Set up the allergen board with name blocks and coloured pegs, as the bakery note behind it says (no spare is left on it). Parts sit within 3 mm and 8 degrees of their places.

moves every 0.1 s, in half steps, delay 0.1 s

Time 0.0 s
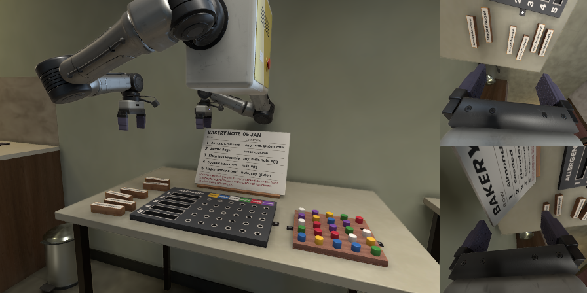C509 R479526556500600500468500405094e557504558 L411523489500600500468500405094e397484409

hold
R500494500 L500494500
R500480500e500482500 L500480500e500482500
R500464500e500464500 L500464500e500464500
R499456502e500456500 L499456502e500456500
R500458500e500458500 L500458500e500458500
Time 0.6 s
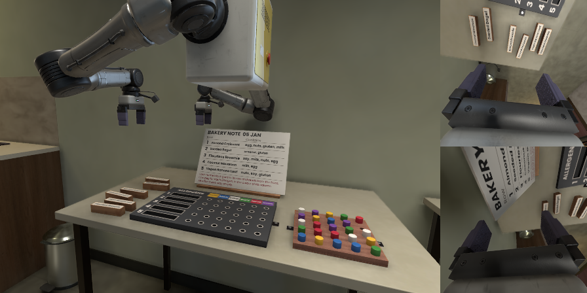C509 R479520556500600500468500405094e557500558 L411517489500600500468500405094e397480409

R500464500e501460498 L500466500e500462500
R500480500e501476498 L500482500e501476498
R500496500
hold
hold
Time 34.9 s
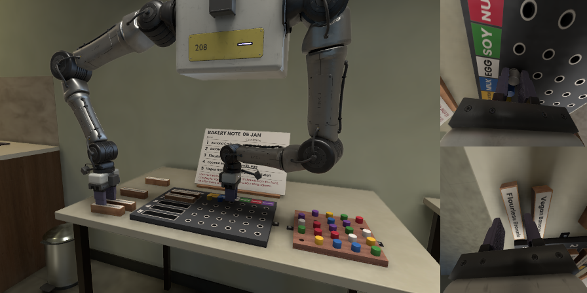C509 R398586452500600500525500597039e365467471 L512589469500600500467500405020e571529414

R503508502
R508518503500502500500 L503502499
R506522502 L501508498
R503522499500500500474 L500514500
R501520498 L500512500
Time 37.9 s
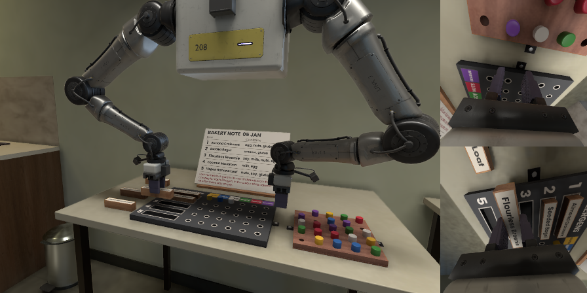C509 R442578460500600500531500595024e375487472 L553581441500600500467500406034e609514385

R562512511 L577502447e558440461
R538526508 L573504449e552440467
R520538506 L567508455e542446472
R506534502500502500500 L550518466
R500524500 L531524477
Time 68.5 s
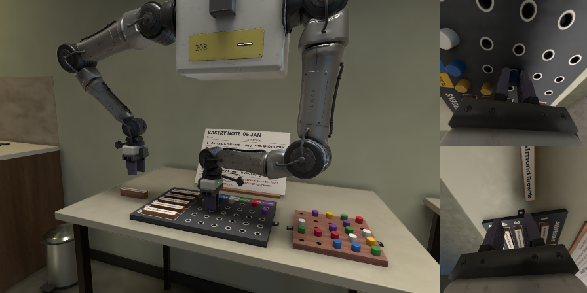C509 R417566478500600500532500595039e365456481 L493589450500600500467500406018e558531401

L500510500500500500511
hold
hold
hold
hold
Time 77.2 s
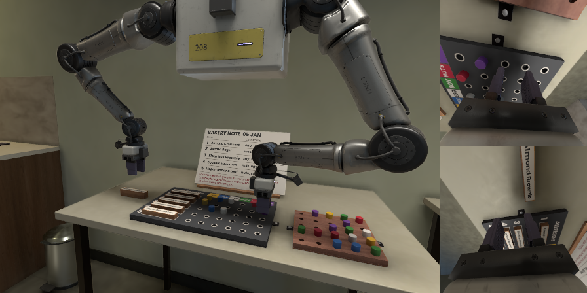C509 R417566478500600500532500595039e365456481 L536581430500600500467500406034e600517378

L588506456
L581510459
L563518469
L540524478
L518520490
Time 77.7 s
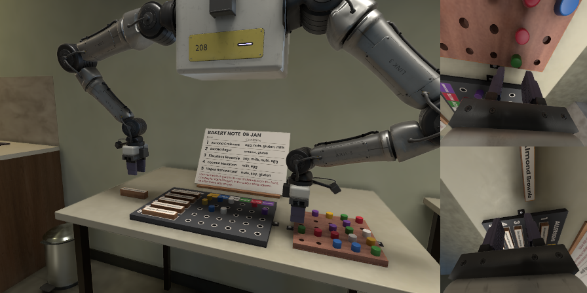C509 R417566478500600500532500595039e365456481 L561583418500600500467500406034e618502371

L504510498
L500504500
hold
hold
hold
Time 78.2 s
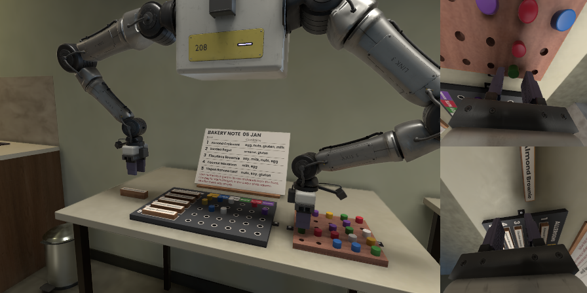C509 R417566478500600500532500595039e365456481 L564586417500600500467500406034e619501370

L499514502
L499526502500500500479e485512497
L499526502
L499518497
L502510501
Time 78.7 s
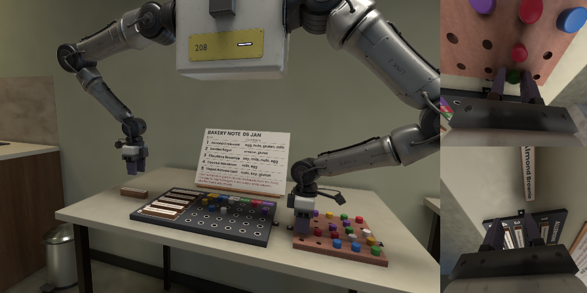C509 R417566478500600500532500595039e365456481 L563591417500600500467500406025e617503370

hold
L500502500500500500490
L500502500500500500490
L500492500500500500490
L500474500
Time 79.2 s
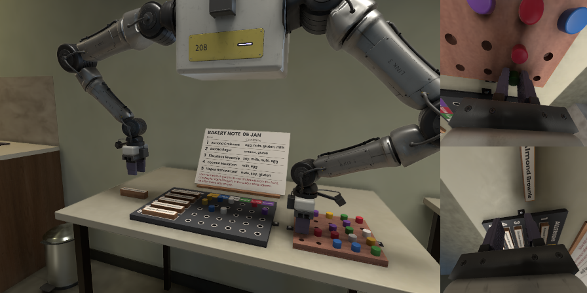C509 R417566478500600500532500595039e365457481 L563591417500600500467500406019e616503370

L492458505
L477450514
L455454526
L433466538
L418480542e435558523
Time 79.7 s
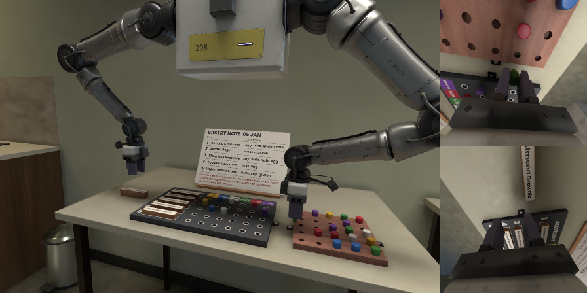C509 R417566478500600500532500595039e365456481 L557580421500600500467500406018e617504371

L414492545e425560528
L414500545e423556534
L418500547e425552539
L416500546e424548541
L414500545e422542543
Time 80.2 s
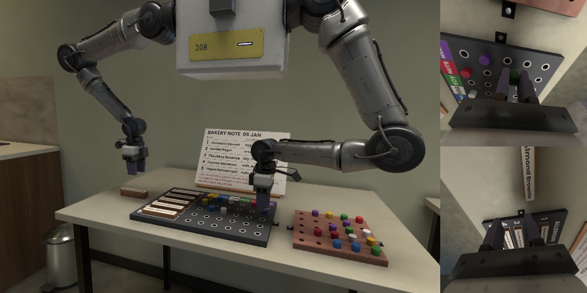C509 R417566478500600500532500595039e365456481 L533578433500600500467500406018e597519380

L422504540e426534541
L435510534e438524536
L453522525e455516526
L473534516
L488534507
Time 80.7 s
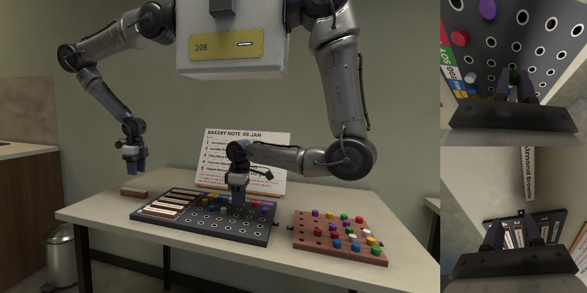C509 R417566478500600500532500595039e365456481 L516582442500600500467500406018e579527390

L496526502
L500522500
L501520498
L501512498
L500506500
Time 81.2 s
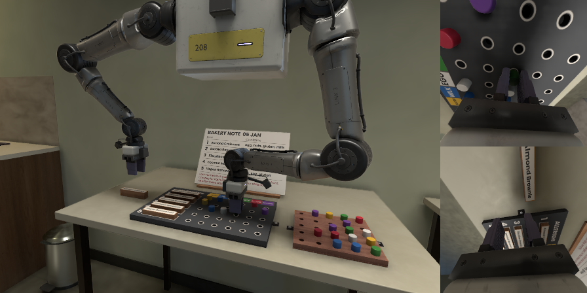C509 R417566478500600500532500595039e365456481 L515588443500600500467500406018e577528392

hold
hold
hold
L500506500
L500512500
L500512500
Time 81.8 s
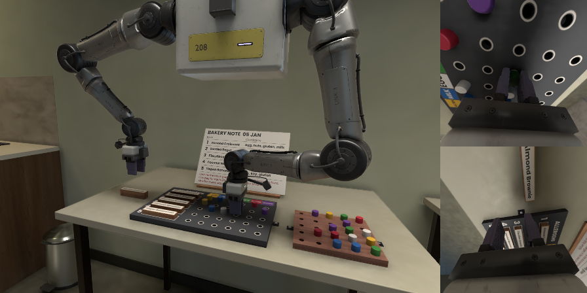C509 R417566478500600500532500595039e365456481 L515590443500600500467500406018e577528392

L500508500500500500511
L500508500
hold
hold
hold
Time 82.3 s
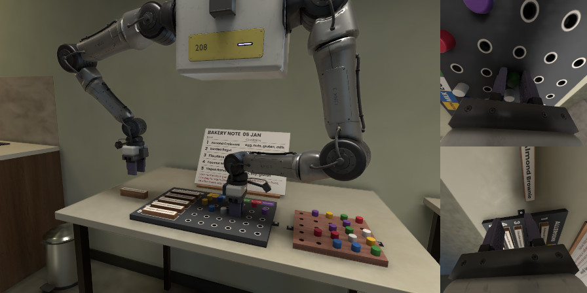C509 R417566478500600500532500595039e365457481 L515592443500600500467500406029e577528392

hold
L500496500
L500482500
L504466498500500500505
L522462488
L546464477e542484468
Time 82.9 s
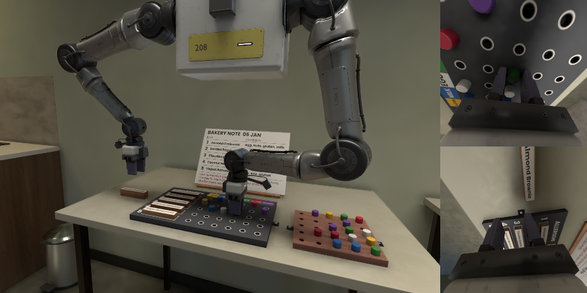C509 R417566478500600500532500595039e365456481 L515588443500600500467500406029e578528392

L570472464
L586480458
L594490454
L594498454e581452455
L594502454e579446455
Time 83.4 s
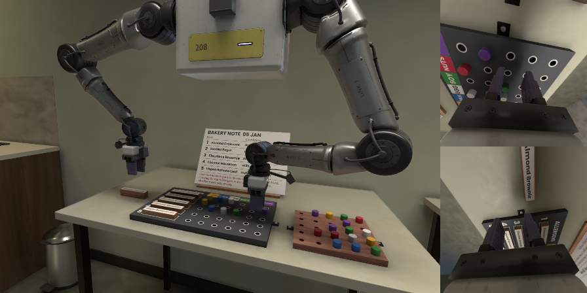C509 R417566478500600500532500595039e365456481 L534581433500600500467500406034e596520381

L592502452e577440462
L593500455e575436468
L591500454e572432470
L588504456e564432475
L581510459
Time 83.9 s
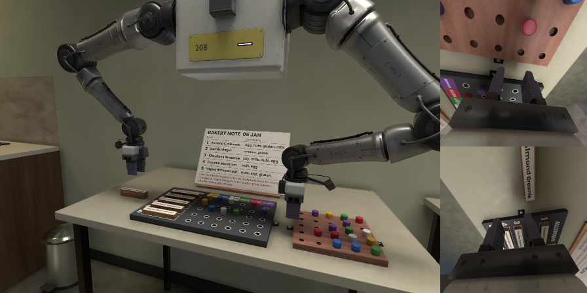C509 R417566478500600500532500595039e365456481 L560581420500600500467500406034e617503371

L563518469
L541524481
L518520490
L505510496
L500504500
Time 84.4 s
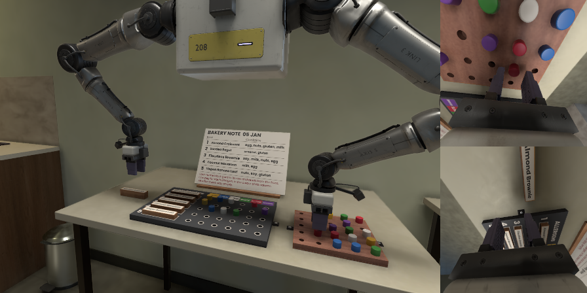C509 R417566478500600500532500595039e365456481 L574585413500600500467500406034e625493369

hold
hold
L498500499
L500502500
L500514500
L500526500500500500479
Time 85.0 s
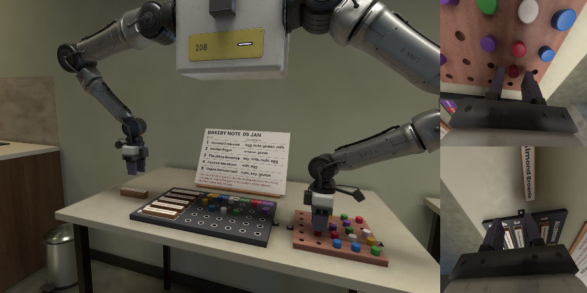C509 R417566478500600500532500595039e365456481 L574586413500600500467500406034e625494369

L498526499
L500518500
hold
L500502500
L500500500500500500475
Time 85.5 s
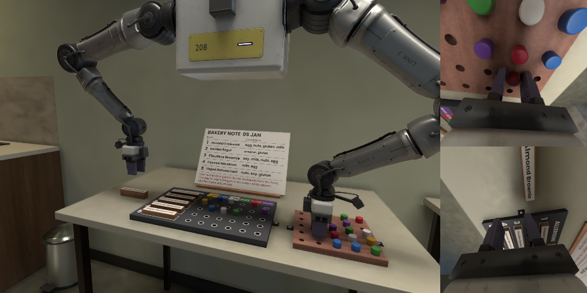C509 R417566478500600500532500595039e365456481 L574591413500600500467500406025e623496369

hold
L500498500
L500482500
L496462502
L485452509e504490493
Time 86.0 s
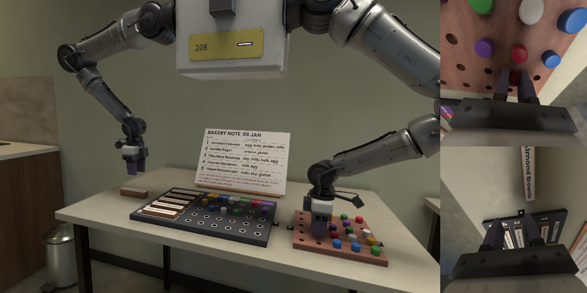C509 R417566478500600500532500595039e365456481 L574590413500600500467500406019e624495369

L468452517
L443462530
L425474542
L416486546
L414496545e433568523
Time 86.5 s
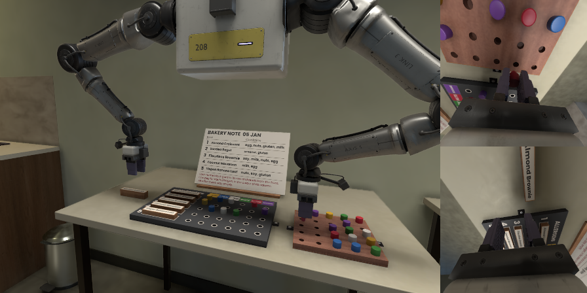C509 R417566478500600500532500595039e365456481 L563579419500600500467500406018e620500371

L416500546e426566526
L414500545e426562533
L416500546e426556538
L420502543
L428508537
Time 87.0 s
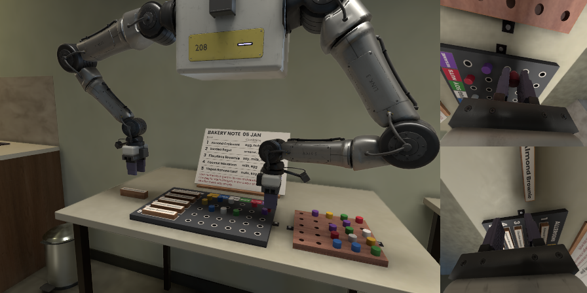C509 R417566478500600500532500595039e365457481 L540578432500600500467500406018e600517379

L443516530
L464526519
L481534511
L493532503
L497524501
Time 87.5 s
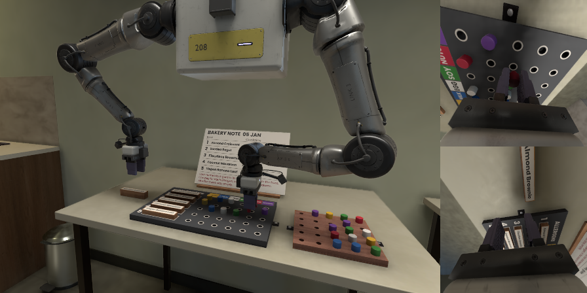C509 R417566478500600500532500595039e365456481 L526584439500600500467500406018e588525387

L500520500
L500516500
L501510498
hold
L502510501
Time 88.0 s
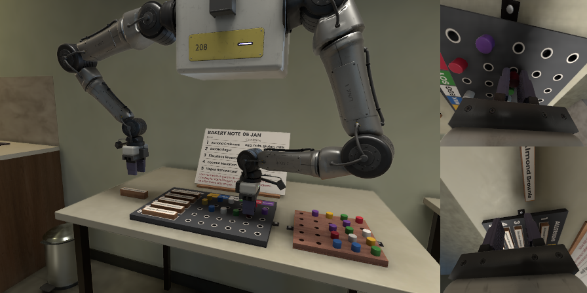C509 R417566478500600500532500595039e365456481 L526587439500600500467500406017e587525388

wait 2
L502502501e494500494
L502496501
L498490499
L501492498
L501496498
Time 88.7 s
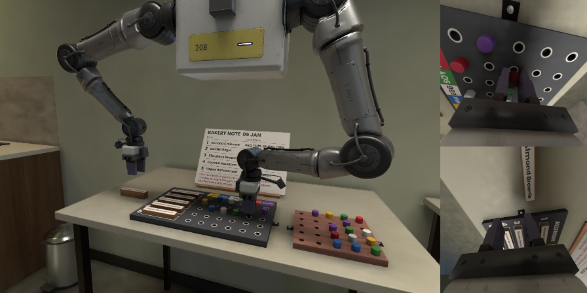C509 R417566478500600500532500595039e365456481 L526586439500600500467500406020e587525387

L500498500
hold
hold
L500504500
L501510498
L501512498
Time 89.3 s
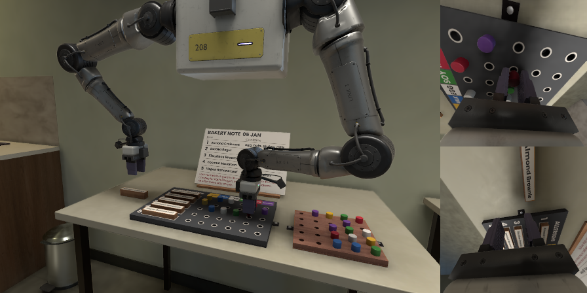C509 R417566478500600500532500595039e365456481 L526586439500600500467500406020e587525387

L502512501
hold
L500502500
hold
hold
L500508500
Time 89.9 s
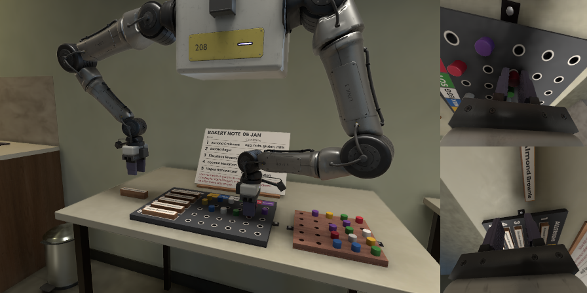C509 R417566478500600500532500595039e365456481 L526589439500600500467500406020e587525387

L500514500
L499512502
L499508502500500500510
hold
hold
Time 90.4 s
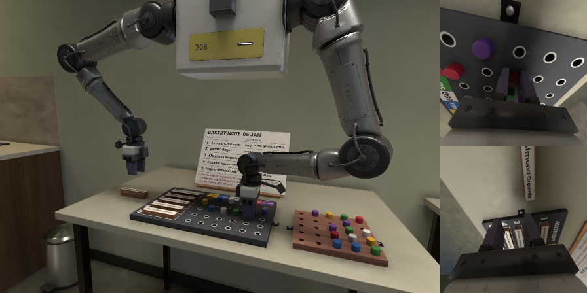C509 R417566478500600500532500595039e365456481 L526591439500600500467500406020e586525388

hold
R500500500 L500498500
L500482500
L504468498500500500504
L520462484
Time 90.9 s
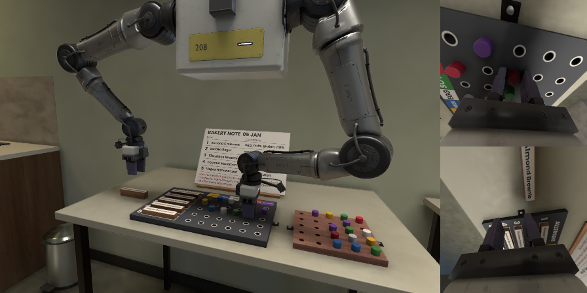C509 R417566478500600500532500595039e365456481 L526590439500600500467500406030e587525388

L542464468
L566472452e562464452
L580480442e573452445
L586490436e580442447
L588498438e578436453
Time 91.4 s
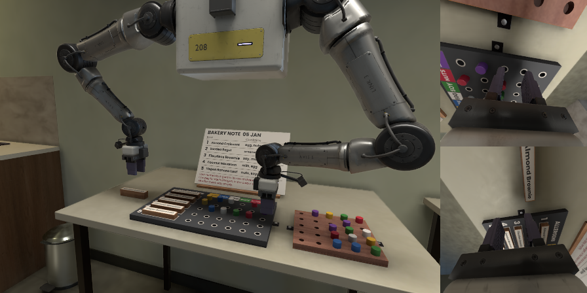C509 R417566478500600500532500595039e365456481 L542581428500600500467500406034e600517378

L586500436
L586500436
L587500435
L588502438
L584504440e550426478
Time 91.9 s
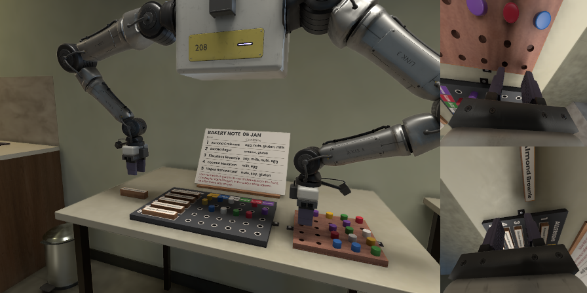C509 R417566478500600500532500595039e365456481 L565581410500600500467500406034e621498367

L576510444
L556518457
L538524474
L518520488
L503512495
